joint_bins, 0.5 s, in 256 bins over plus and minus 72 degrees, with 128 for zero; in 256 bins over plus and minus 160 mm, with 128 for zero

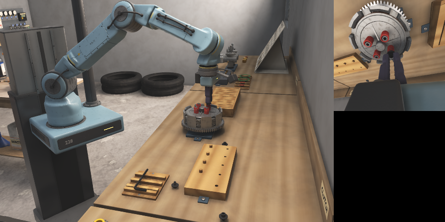R joints -42 47 -24 68 -4 81 150, 606 312 114, 0 0 -100, -43 90 0, 9. Torso joints 483. Base. Camera 1305 -438 460, -73 59 -35, 64 77 -5

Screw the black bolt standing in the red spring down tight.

132 127 136 127 122 127 102 83 128 128 128 128
